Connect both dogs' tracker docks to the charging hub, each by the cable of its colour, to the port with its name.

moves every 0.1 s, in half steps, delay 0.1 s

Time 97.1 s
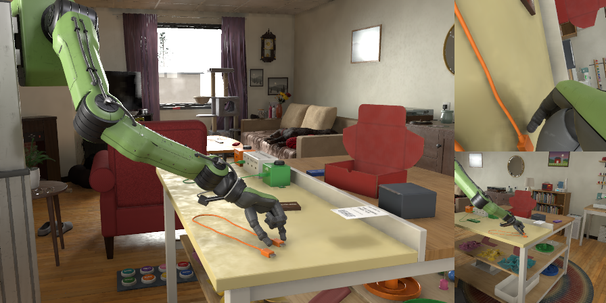C510 R528598488540578452580497560019t514524624i515571625m506543574r490540566e430523479

Rt501505500i499495500
Ri500495500
Rt502505500i500495500
Rt502505500i501494500
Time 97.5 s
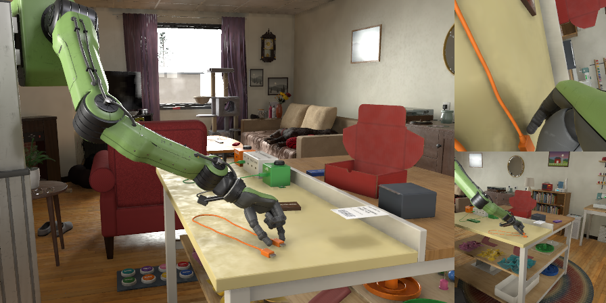C510 R528598489539578452580497560015t513526624i515567626m506543574r490540566e430523479

Rt501505500i500494500
Ri500494500
Rt501505500i500494500
Rt501502499i500497499
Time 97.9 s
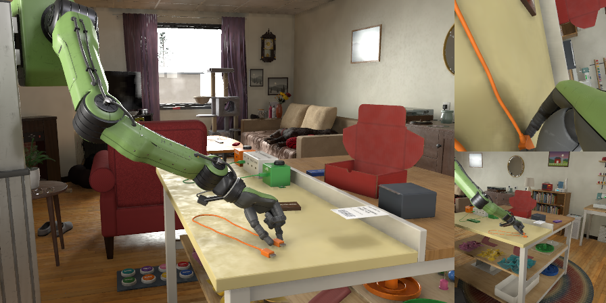C510 R528598489539578452580497560008t514530625i515562626m506543574r490540566e430523479

Rt502512497i502488496m500500498r500500499
R500502500500500500500t504522492i504479491m500500497r500500497
hold
Rt504523492i504479491m500500497r500500497
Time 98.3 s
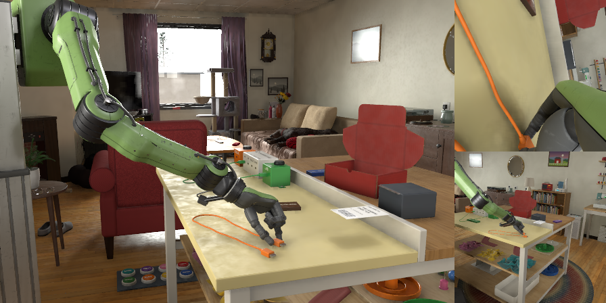C510 R528598489539578452580497560005t514532624i516559625m506544573r490540565e430523479

R500500500t503524490i504476489m500500497r500500497
R500496500t504527489i504474487m500500497
R497488500m500500497r500500497
R500474500t505523491i503477489m500500497r500501497
